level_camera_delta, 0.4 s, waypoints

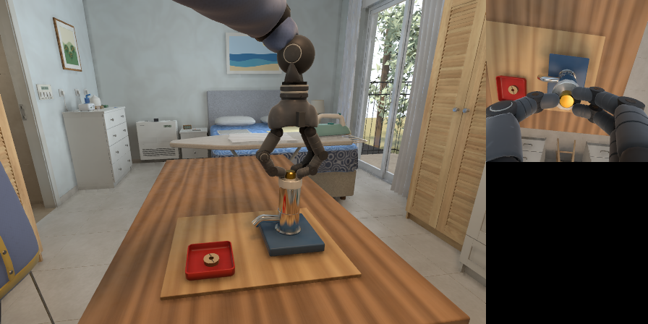R 109 202 563, 0 100 0, 98 0 19, 19, tips 0 -24 158, 15 17 158, -15 20 159. Base. Camera 1197, 0 28 96, 100 1 0

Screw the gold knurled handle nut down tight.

R501482499501500499542t500479512i500529519m500527519 B500500500
